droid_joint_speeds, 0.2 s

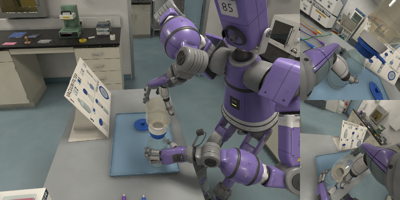R joints 158 6 -116 90 -67 105 -34, 466 -42 299, 0 1 -100, 21 -98 -1, 96, tips 15 -12 123, 23 105 124, 6 106 125, -10 40 66. L joints 42 33 -41 117 39 -31 75, 465 -48 93, 0 -94 -34, -100 0 0, 77, tips 15 0 124, 21 -92 125, 4 -93 125, -12 -93 121. Torso joints 436. Base. Camera 819 422 712, -47 -69 -56, -82 57 0

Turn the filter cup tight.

[-0.06, 0.69, 0.45, 1.04, -1.08, -0.58, -1.38, 0.00, 0.000, 0.000, 0.000, 0.000, 0.000, 0.000, 0.000, 0.000, 0.000, 0.000, 0.000, 0.000, 0.00, -0.01, -0.01, -0.02, 0.00, 0.01, -0.01, 0.35, 0.000, 0.000, 0.000, 0.000, 0.000, 0.000, 0.000, 0.000, 0.000, 0.000, 0.000, 0.000, 0.004, 0.000, 0.000, 0.00]
